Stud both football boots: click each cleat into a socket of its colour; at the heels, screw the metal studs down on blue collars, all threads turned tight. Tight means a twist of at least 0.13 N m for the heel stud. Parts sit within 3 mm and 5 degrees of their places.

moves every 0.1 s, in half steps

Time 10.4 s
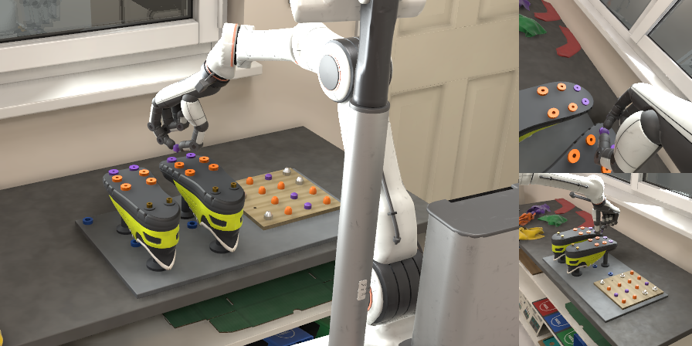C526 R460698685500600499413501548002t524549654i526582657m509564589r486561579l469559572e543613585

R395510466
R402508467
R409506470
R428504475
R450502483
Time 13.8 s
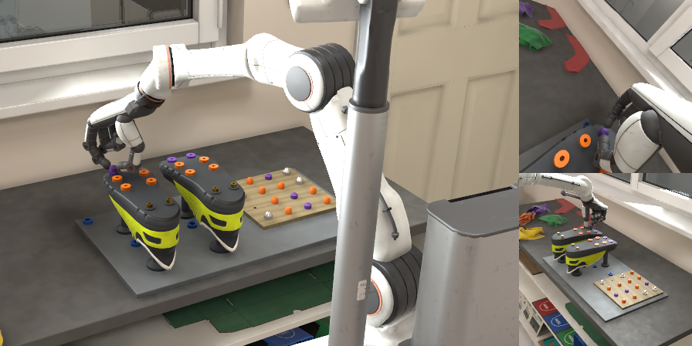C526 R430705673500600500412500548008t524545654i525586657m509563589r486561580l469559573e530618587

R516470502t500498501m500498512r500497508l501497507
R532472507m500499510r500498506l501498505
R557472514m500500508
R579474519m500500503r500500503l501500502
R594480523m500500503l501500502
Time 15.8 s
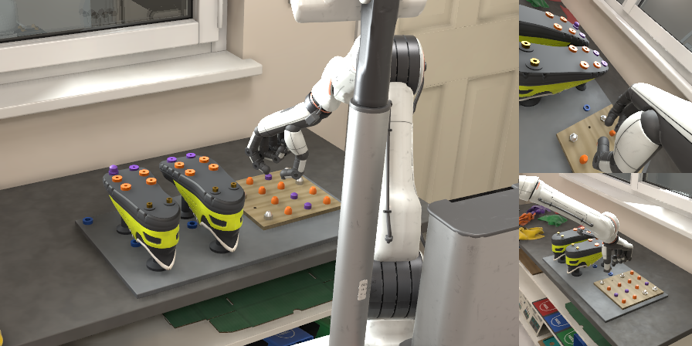C526 R521719696499600500412499548012t524543655i524591657m509561605r486557594l470556585e559613590

R579562519
R570560517
R553548513
R537536508
R522528504
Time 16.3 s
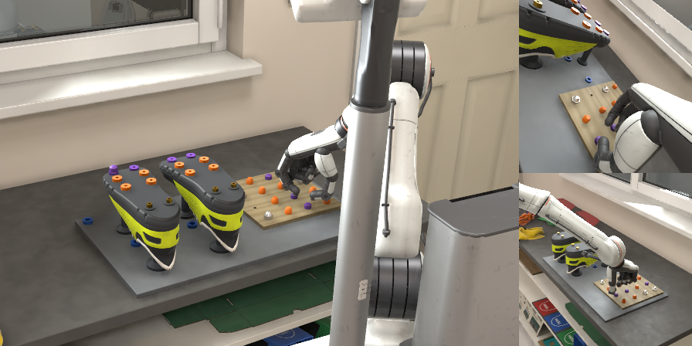C526 R537734700499600499412499548012t524543655i524591657m509561605r486557594l470556585e564618600

R512526501
R504514498
R500504497
hold
hold
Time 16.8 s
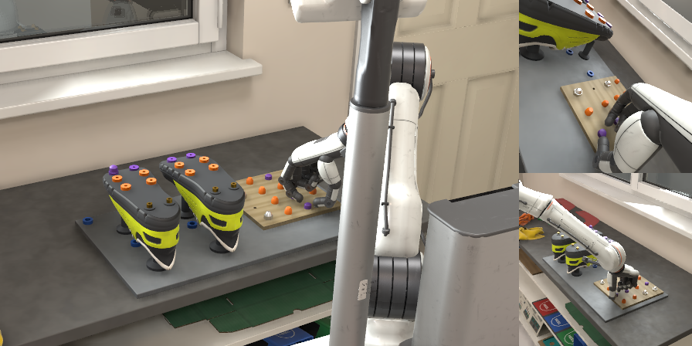C526 R539737701499600500412499548012t524543655i524591657m509561605r486557594l470556585e564619601

hold
hold
R500498497
R498498496
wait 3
R500506500t501505500i501494500
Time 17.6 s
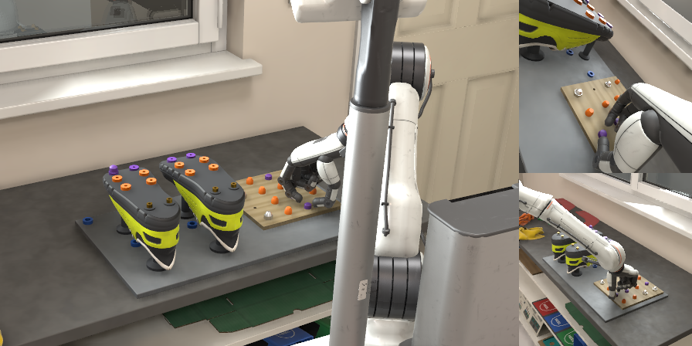C526 R538737700499600500412499548012t524543655i525591657m509561605r486557594l470556585e564619601

R500514500501500498500
R501512498t500504500i500494500
Rt500502500i501495500
Rt500502500
Rt500498499i500499499
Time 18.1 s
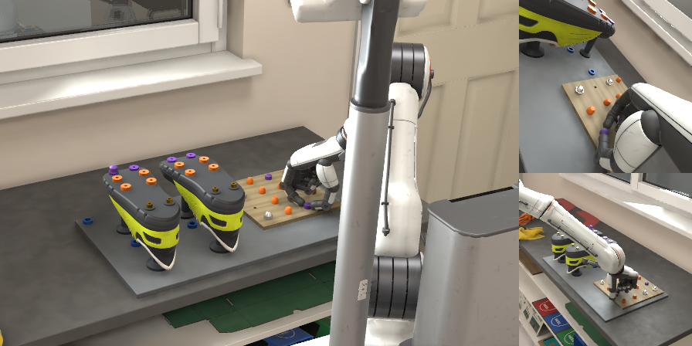C526 R538740701500600500412500548003t525548655i526583657m509561605r486557594l470556585e564620602

Rt500501498i500497498m500501499r500500499l501500499
Rt500504497i500495497m500500496r500500496l501500496
Rt501507497i501494497m500500495
Rm500500495r500500496l501501496
Rt501507498i501494498m500500495r500500496l501501496
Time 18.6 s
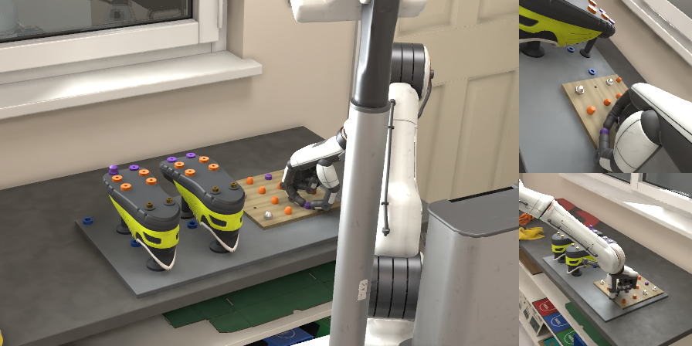C526 R539740701500600500412500548002t525549654i526581656m509562599r486557589l470556580e564620602

Rm500500496r500500496
R500490500m500500496r500501496l500501497
R498480499t500507498i501493497m500500496r500501496l500501497
R495470496m500500496r499501496l500501497
R488464496t501507497m500500496r499501496l500501497
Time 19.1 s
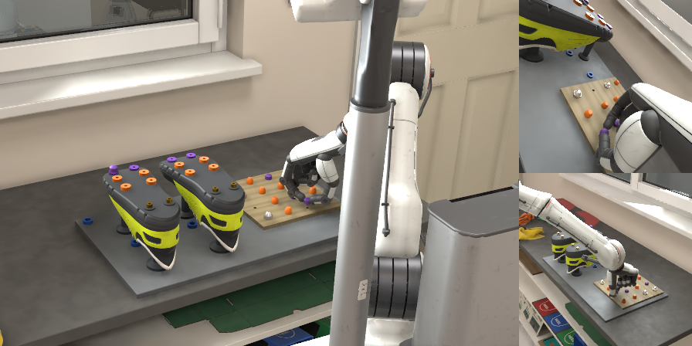C526 R538735700500600500412500548001t524549654i526581657m510562592r486558583l470558575e564619600

R471452492
R453440489i501492497m500502498r500502498l500501498
R434432484
R422430483
R414430481m500501499r499502499
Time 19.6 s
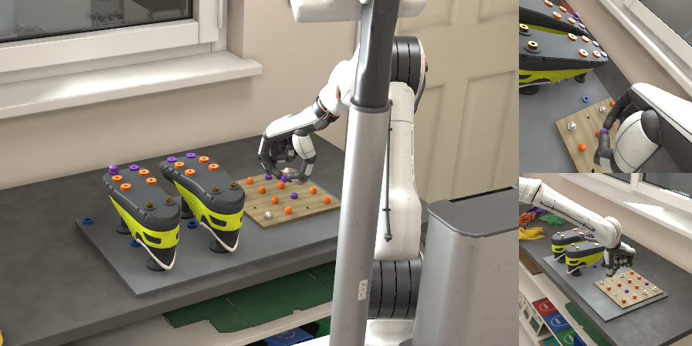C526 R522719697500600500412500548003t525549654i526581657m509564590r486559580l469559573e559614592

R412436480
R409442480
R405446479
R403452478
R400456478
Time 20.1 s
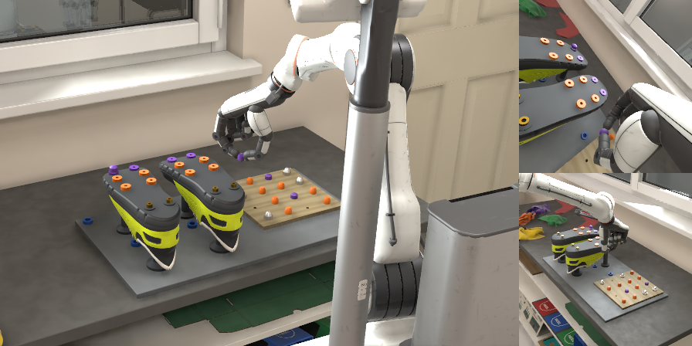C526 R496705692501600500412501548003t525549654i526581657m509564589r485561580l469559572e553611585

R398462478
R396468477
R396476477
R394482476
R394490476500500503500
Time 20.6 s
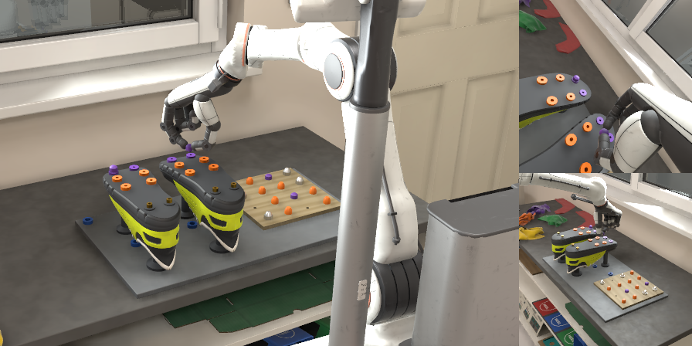C526 R467698687501600500412501548003t525549654i526581657m509564589r485561580l469559572e546612585

R396496477
R400506478
R411510481
R431510484
R453508489
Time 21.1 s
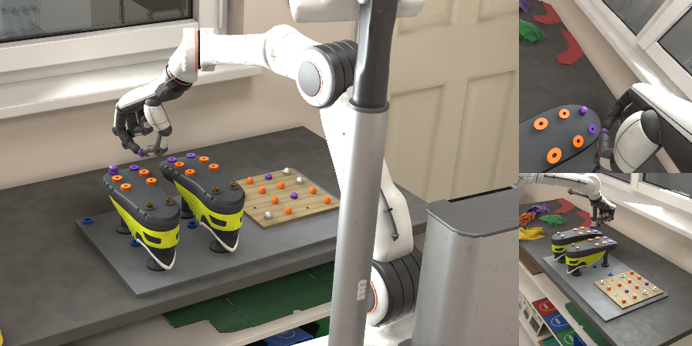C526 R443700682501600500412501548003t525549654i526581657m509564589r485561580l469559572e535617588

R478506493
hold
hold
R504496501500500503500
hold
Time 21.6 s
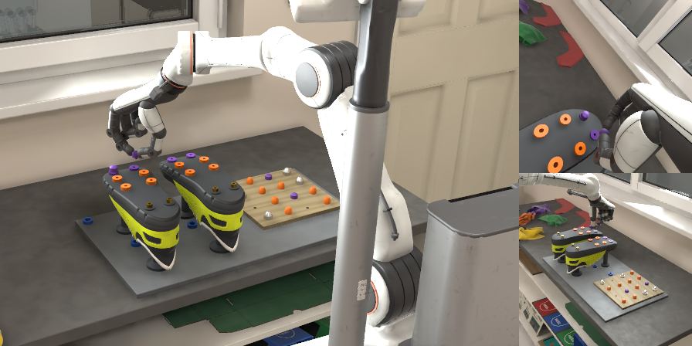C526 R441701682500600500412500548003t525549654i526581657m509564589r485561580l469559572e534617589

R503498500
hold
hold
R503498500
R504498501
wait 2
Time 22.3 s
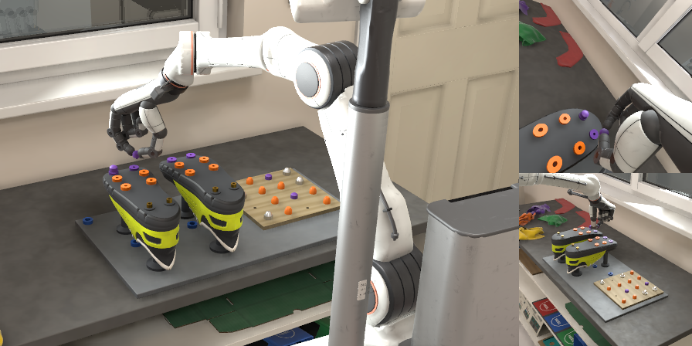C526 R441701682500600500412500548003t525549654i526581657m509564589r485561580l469559572e534617589

hold
R497508490
R495516484498498499500
R495518484
R499512492
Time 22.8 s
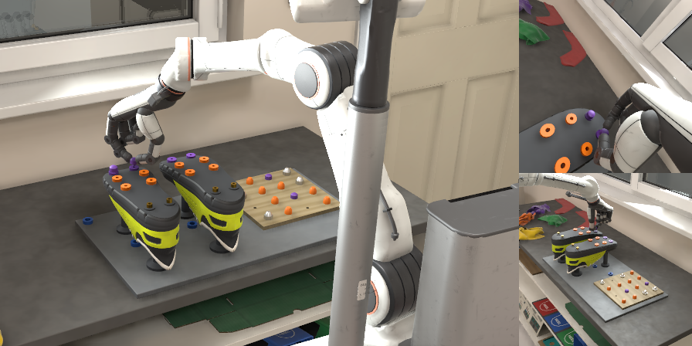C526 R440704679500600499412501548003t525549654i526581657m509564589r485561580l469559572e534617588

R502510497
R503508500
hold
hold
R504494501
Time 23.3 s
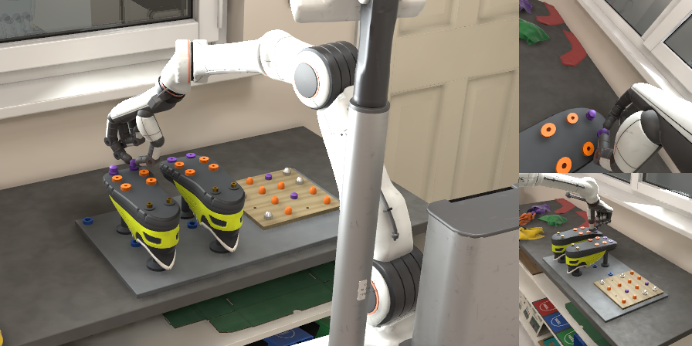C526 R440705679500600499412500548003t525549654i526581657m509564589r485561580l469559572e534617588

R506482505
R508476509
R510476510
R508486509
hold
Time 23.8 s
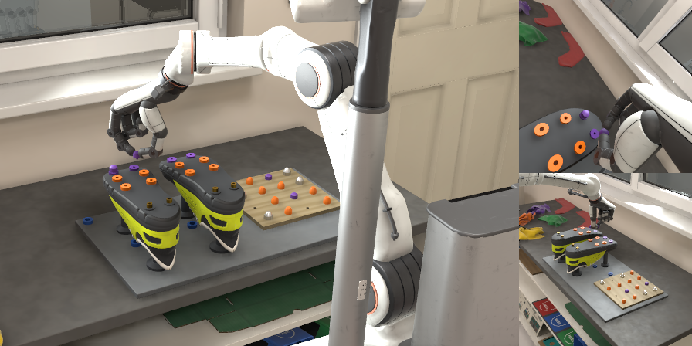C526 R442701682500600499412501548003t525548654i526581657m509564589r485561580l469559572e534617589

hold
hold
R498506493502502501500
R495514486
R494514485
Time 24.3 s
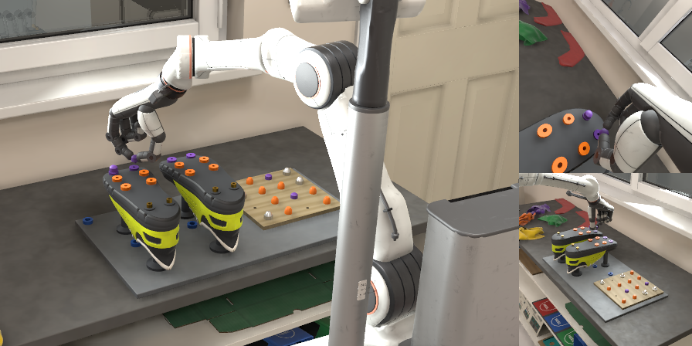C526 R440703680500600500413500548003t525548654i526581657m509564589r485561580l469559572e534617588

R497510490
R500508497
R501508498
Rt501507498i502492496
hold
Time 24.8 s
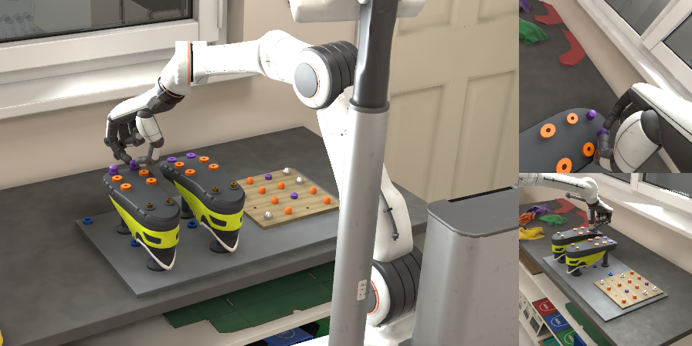C526 R440705679500600500413500548003t525548655i526581657m509564589r485561580l469559572e534617588

hold
hold
R503502500
R503504500
Ri501493496
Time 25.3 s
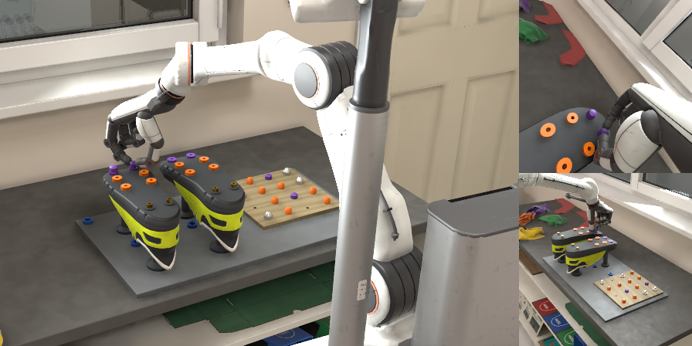C526 R440706679500600500413500548003t525548655i526581657m509564589r485561580l469559572e534617588

Rt501506498
hold
Rt501507498
Rt501505498i501495497
R502500497t500502499i500498499
Rt500499500i500501500
Rt500498500i500501500
Rt500498500i500502500
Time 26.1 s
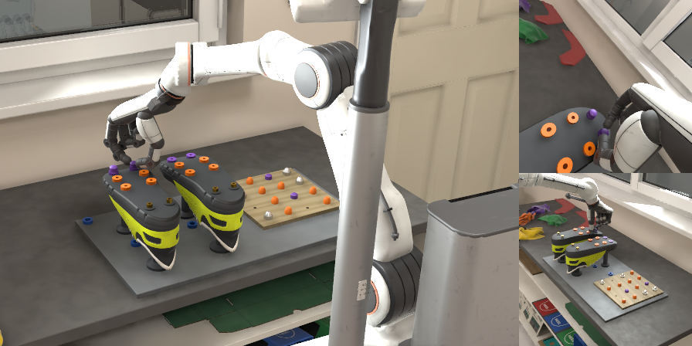C526 R440706679500600500413500548005t524547655i526582657m509564589r485561580l469559572e534617588

R503498500t500497500i500502500
R503494500t500494500i499507500m500499503r500499502l500499502
R503482500t500495500i499508499m500499508r501496504l500500504
R504472501t500498500i499505500m500499508r500497509l500499505
R515466504m499500509r500500506l501497508
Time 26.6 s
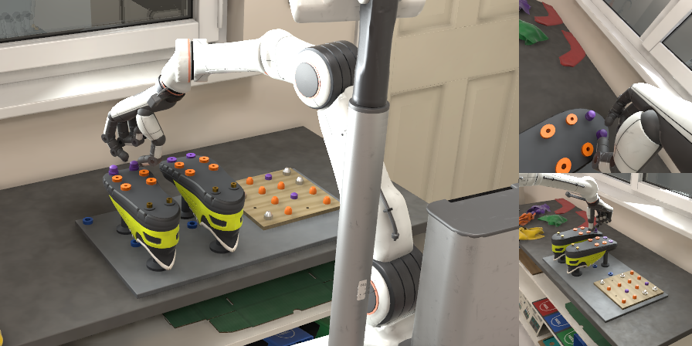C526 R440703679500600500412500548014t524542655i525591656m509563596r486557584l469559576e534617588

R533466510t500501500m499499508r500500505
R561470522m500499507r500500503l501499503
R585482531m500500503r500500503l501500502
R600494535m500500502r500500503l501500502
R604506538r500500503
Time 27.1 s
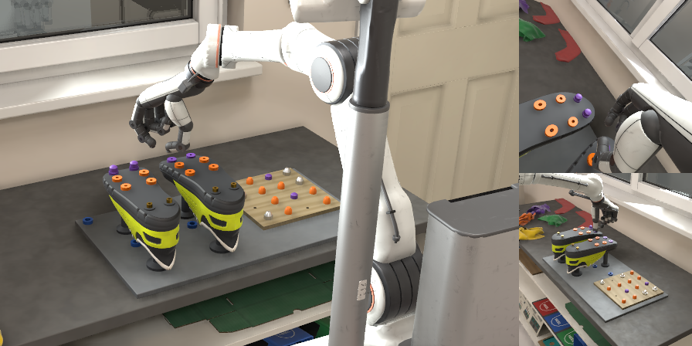C526 R457698686499600500413499548013t524542655i525591657m509562604r486558591l470556583e541614586

R604516538l500499502
R604524538r500500502
R603530537
R603532537
R600540535
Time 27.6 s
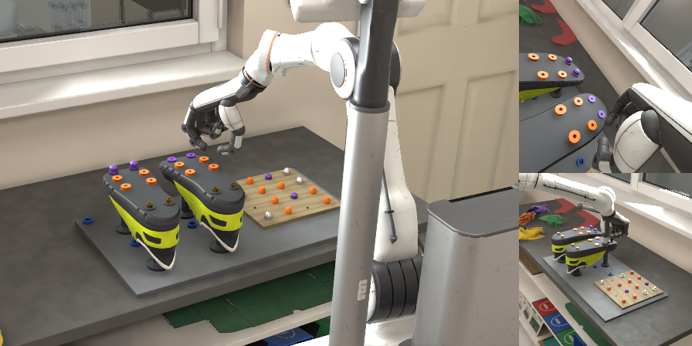C526 R482704695499600500412499548013t524542655i525591657m509562605r486557594l469555585e549614589

R599544536
R597550535
R595552534
R592556531
R589560532
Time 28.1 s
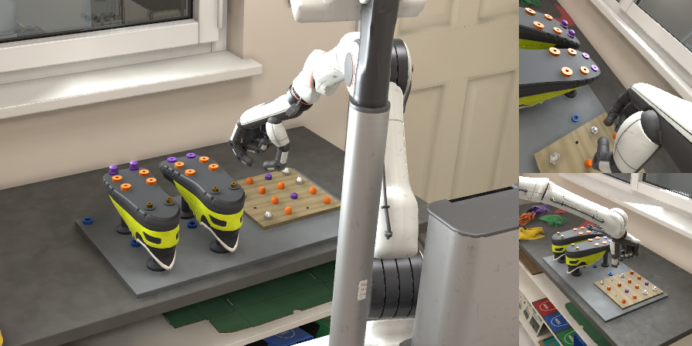C526 R511718705499600500412499548013t524542655i525591657m509562605r486557594l469555585e555618598

R582562531
R577560527
R564550522
R546538516
R525532507
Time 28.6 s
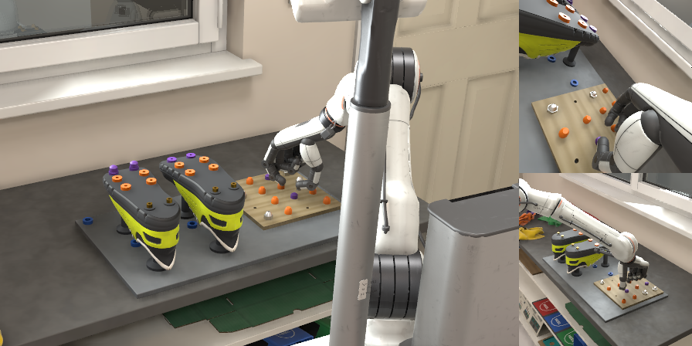C526 R530733712499600499412499548013t524542655i525591657m509562605r486557594l469555585e561624608

R510528503
R503516500
hold
hold
hold
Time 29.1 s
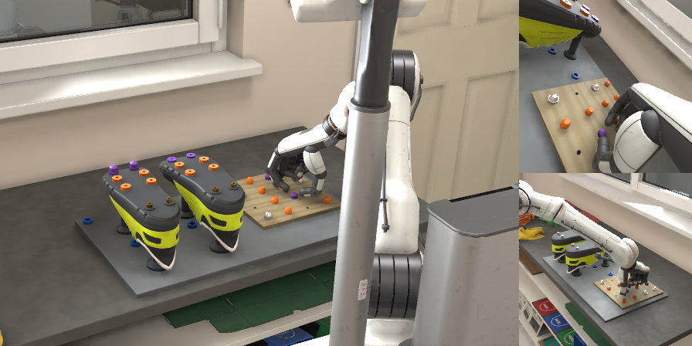C526 R531737713499600500412500548013t524542655i525591657m509562605r486557594l469555585e562625610

hold
hold
R498498499
R497498498
hold
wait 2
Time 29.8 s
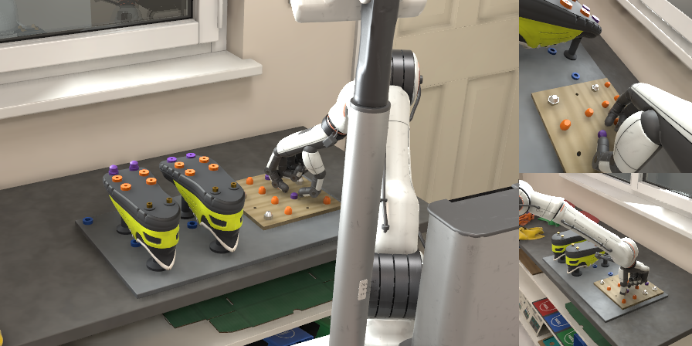C526 R531737713499600500412500548013t524542655i525591657m509562605r486557594l469555585e561625610

R501506498t500505500i500494500
R501514498
R501512498i501494499
R501504498t500502500i501495499
Rt500502500
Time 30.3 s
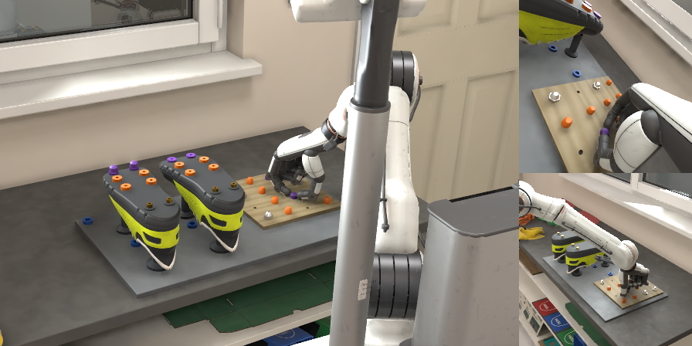C526 R531740713499600500412500548004t524548655i526583657m509562605r486557594l469555585e562626611

Rt500503500i500497500
Rt500500499i500499499r500500499l501501499
Rt500502498i500496498m500500497r500500497l501501497
Rt501505497i501493496m500500495r500500496l501501496
Rr500500496l501500496
Rt501507498i501493498m500500495r500500496l501501496
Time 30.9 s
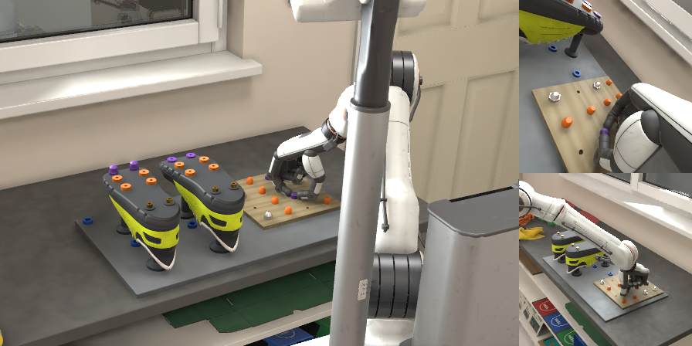C526 R531740713499600500412500548002t525548654i526581656m509562601r486557590l470556581e562626611

R501496498i501494498m500500496r500500496l501501496
R501488498m500500496r500501496l500501497
R500480497t500507497i501493497m500500496r500501496l500500497
R492474497m500500496r499501496l500501497
R484472495m500500496r499501496l500501497
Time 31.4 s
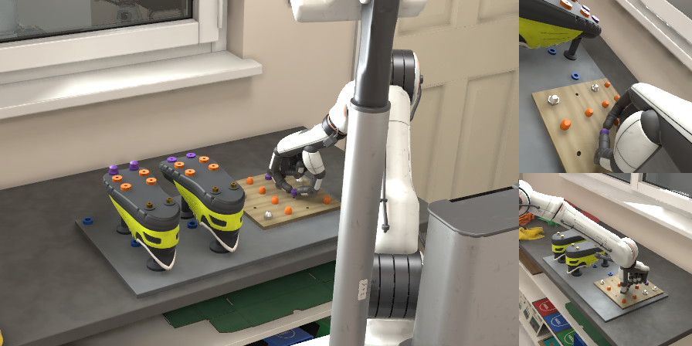C526 R530737713499600500413500548002t524549654i526581657m509562594r486558584l470557576e561625609

R467462490m500501496r499501497l500501497
R450450483
R433442478m500502498r500502498l500501498
R424438477
R418436474
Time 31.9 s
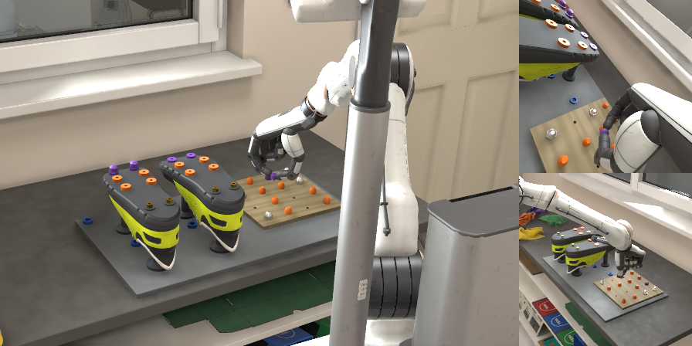C526 R516724709500600500413500548003t524549654i526581657m509564589r486560580l469559572e556620602

R417438473
R414442474
R414444474
R410448473
R410450473
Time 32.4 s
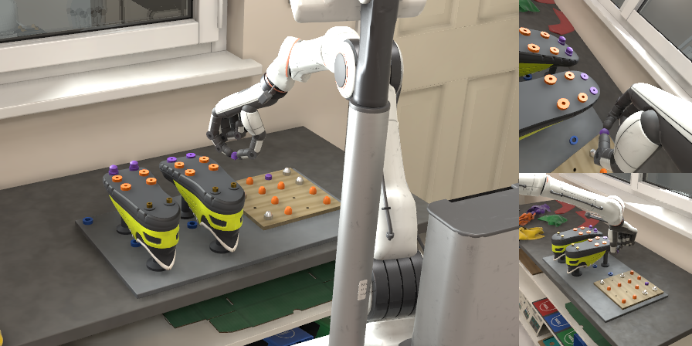C526 R492708702500600500413500549003t524549654i526581657m509564589r486560580l469559572e550616594

R408456471
R408462471
R410472473
R417484476
R435496480
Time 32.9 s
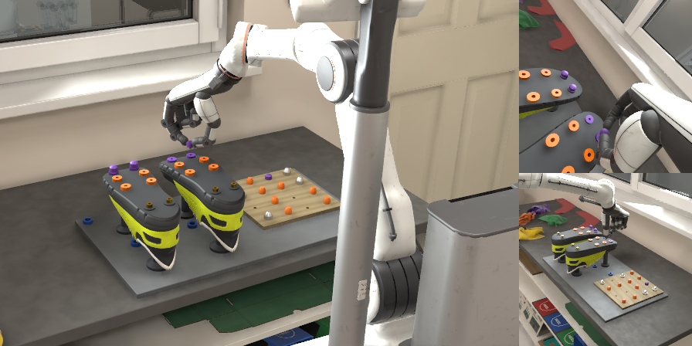C526 R467700695501600500413501548003t524549654i526581657m509564589r486560580l469559572e543616592

R454504484
R476504492
hold
hold
hold
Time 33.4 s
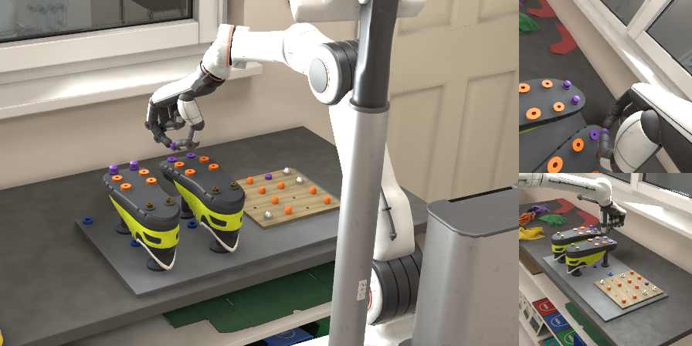C526 R461701694500600500413500548003t524549654i526581657m509564589r486560580l469559572e540617592

hold
hold
hold
R504498498
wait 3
R498506493
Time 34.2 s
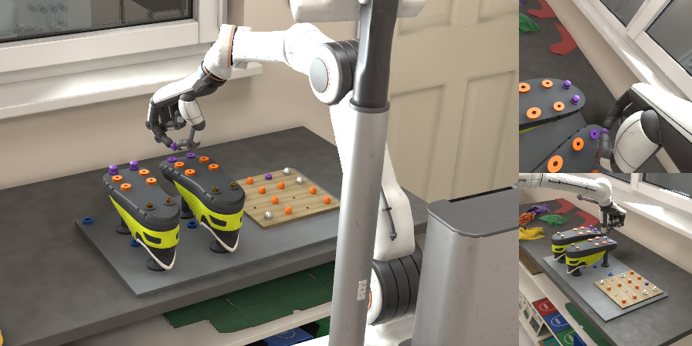C526 R461701694500600500413500548003t524549654i526581657m509564589r486560580l469559572e540617592

R494514488
R495516486
R497512490
R499508494
R501508498
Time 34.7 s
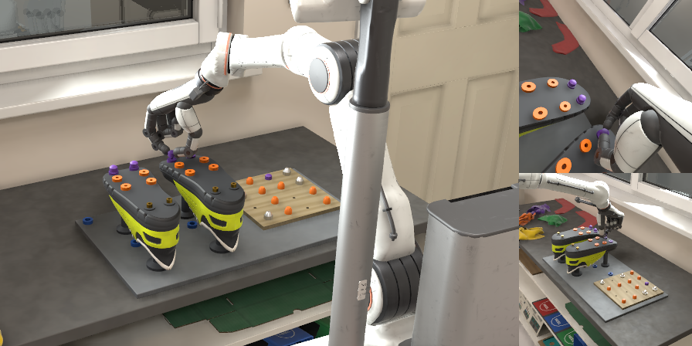C526 R460705691500600500412500548003t524549654i526581657m509564589r486560580l469559572e540616591

R503506500
R503506500
hold
hold
hold
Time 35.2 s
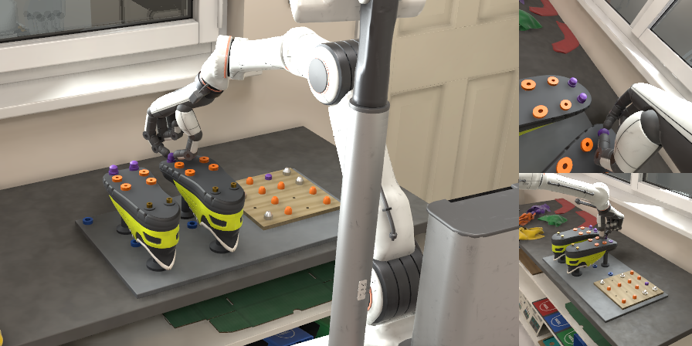C526 R460706691500600500413500548003t524549654i526581657m509564589r486560580l469559572e540617592

R501500498t501505498i501494497
Rt500502499i500498499
Rt500499500i500501500
Rt500499500i500502500
R501498498t500498500i500502500
R501494498t500498500i500502500
R503484500t500494500i499507500m500499502r500499502l500499502
R504476501i499507500m500499508r500496504
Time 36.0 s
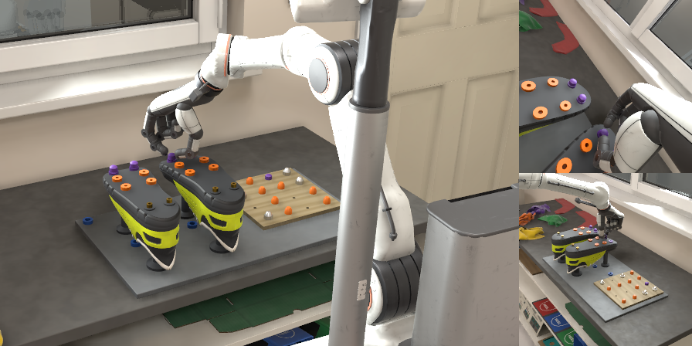C526 R460704691500600500412500548011t524543654i525587657m509564591r486560581l469559573e540617591

R515474509t500498500m500497511r500498508l501497507
R531482522m500498510r500499506l501498505
R552500541m500500507r500500504l502497505
R567516554m500500503r500500503l501499506
R578528563m500501503r500500503
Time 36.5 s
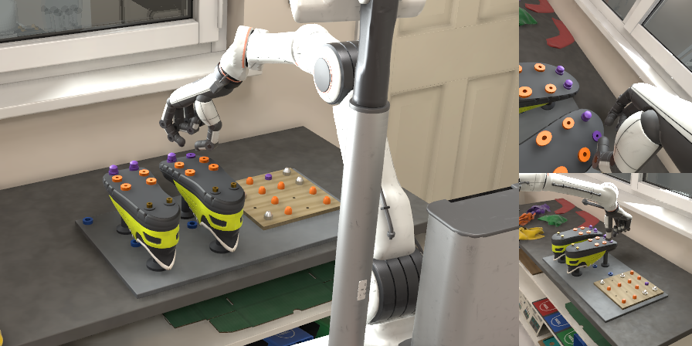C526 R472704701500600500412500548012t524543654i525591657m509561603r486557589l470555582e542618595

R581532566r500500503
R581536566r500500503l500500502
R579540564r500500503
R578544563
R576544562
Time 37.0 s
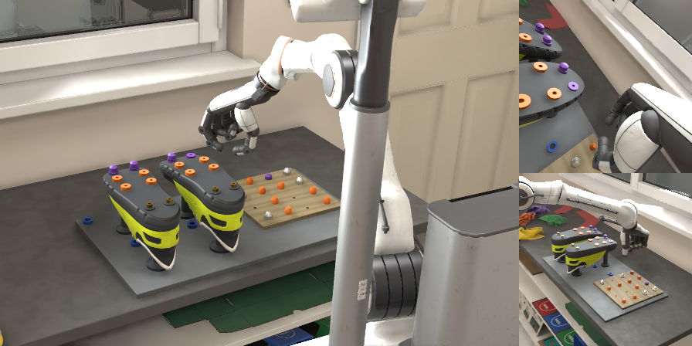C526 R493715719499600499412500548013t524543654i525591657m509562605r486557593l469555585e547626608

R579546561
R577548560
R573552559
R567554554
R552550541
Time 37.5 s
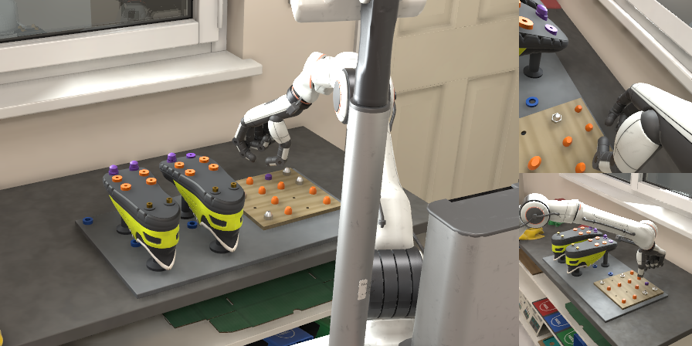C526 R512729735499600499412500548013t524543654i525591657m509562605r486557594l469555585e553639623

R538544530
R519536515
R505530504
R498516499
hold
